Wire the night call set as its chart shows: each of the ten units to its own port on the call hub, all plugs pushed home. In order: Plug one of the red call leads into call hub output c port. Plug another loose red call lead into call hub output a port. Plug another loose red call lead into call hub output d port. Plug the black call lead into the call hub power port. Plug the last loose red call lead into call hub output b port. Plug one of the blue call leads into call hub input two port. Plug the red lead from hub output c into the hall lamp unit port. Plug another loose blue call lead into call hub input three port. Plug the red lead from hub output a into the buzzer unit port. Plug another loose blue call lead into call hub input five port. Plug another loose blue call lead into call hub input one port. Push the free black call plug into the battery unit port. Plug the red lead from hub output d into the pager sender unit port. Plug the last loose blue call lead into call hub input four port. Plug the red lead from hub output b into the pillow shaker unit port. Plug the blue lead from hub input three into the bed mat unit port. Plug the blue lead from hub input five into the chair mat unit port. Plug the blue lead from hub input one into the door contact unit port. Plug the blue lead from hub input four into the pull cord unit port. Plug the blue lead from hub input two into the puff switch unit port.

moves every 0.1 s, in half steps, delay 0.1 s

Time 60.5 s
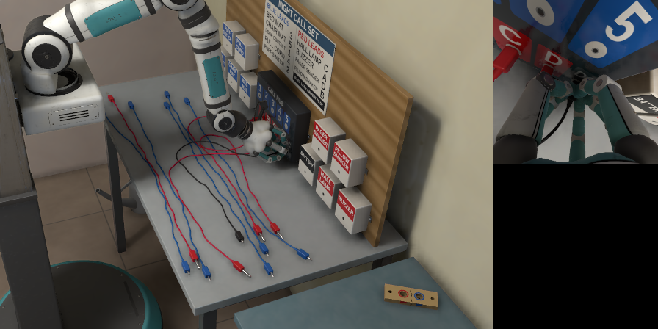C538 R538791647575561527514525404006t500490640i505498637m506508639r498513641l488490642e463655624

hold
R507496501t500511493i487505490m489485487r509482486l519511485
R507494501t500503498i496501497m496495497r503494496l506504496
R507492501503500492500t500499500i501500500m500500501r500500501l499500500
R507492501505500487500m500501500r500501500
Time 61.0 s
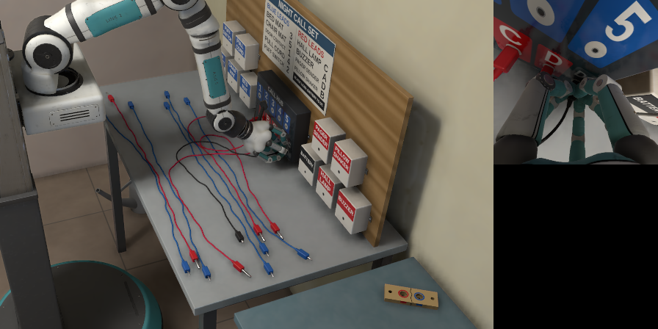C538 R539790647576559527515526404009t500488641i507497638m507508641r497515642l487490642e463655624

R501494497508500479500t500500499m500500499r500500499
R494494496511500476500t500500499i500500499m500500498l500500499
R491492495508500483500t500498499i502499500m501501499r499501499l498500499
R493490494503500492500t500491502i511496504m505508502r493506501l491500501
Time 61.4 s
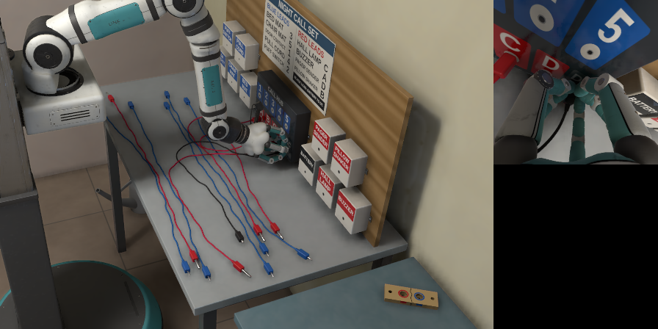C538 R539789647583546530518529406013t500486641i508497638m508510640r496516642l485488642e465660624

R493484494t500485504i518495506m509513504r490509503l484499503
R489482494499500503500t500485505i518495507m509513505r488508504l485500504
R483476492493500514500t500489504i514496505m507510504r491506503l490501503
R476474489488500527500t500494502i509497504r494503502l496501502
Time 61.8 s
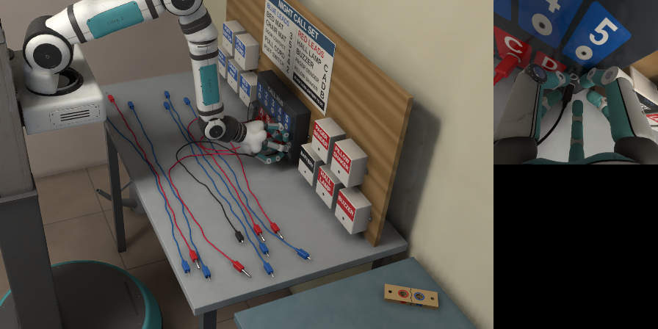C538 R537785646582549530517528406042t500471645i526492644m517523645r484524645l470489646e463655623

R465464485486500532500t500497501m502503501r497502501l499501501
R453458481486498532500m501502501
R441458490492492521500
R433464505497484508500t500499500i501500500
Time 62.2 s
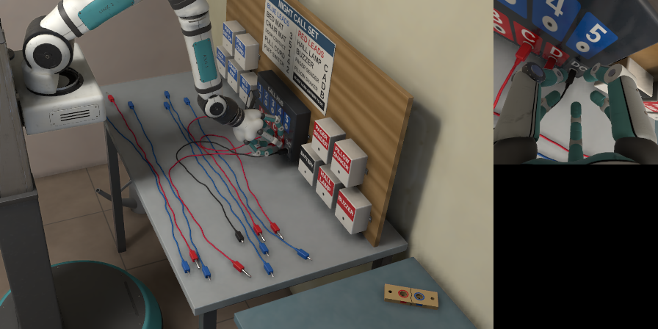C538 R527778643569567526515523404048t500468646i530490647m519526646r482526646l469489647e454638621

R422474527499476503500
R416480543498468501500
R414486552500466500500
R414492559500466500500
